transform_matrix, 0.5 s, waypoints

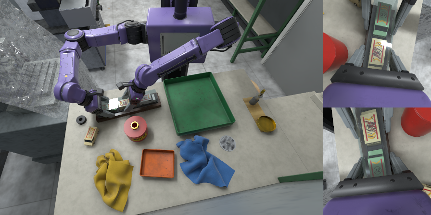R 464 -341 41, -15 48 -87, 96 29 0, 72. L 439 -263 50, 18 -57 -80, -95 -30 0, 67. Base. Camera 822 -58 683, -50 -4 -87, -3 100 -2
right matrix: -0.253 0.957 -0.146 0.464 0.827 0.292 0.480 -0.341 0.501 0.001 -0.865 0.041; gripper: 0.072
left matrix: 0.241 -0.954 0.177 0.439 -0.766 -0.299 -0.569 -0.263 0.596 0.002 -0.803 0.050; gripper: 0.067
base: 0.000 0.000 0.000

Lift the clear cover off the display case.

right matrix: -0.260 0.954 -0.150 0.464 0.825 0.300 0.478 -0.340 0.501 0.001 -0.865 0.030
left matrix: 0.242 -0.954 0.176 0.441 -0.767 -0.299 -0.568 -0.264 0.595 0.002 -0.804 0.057; gripper: 0.052
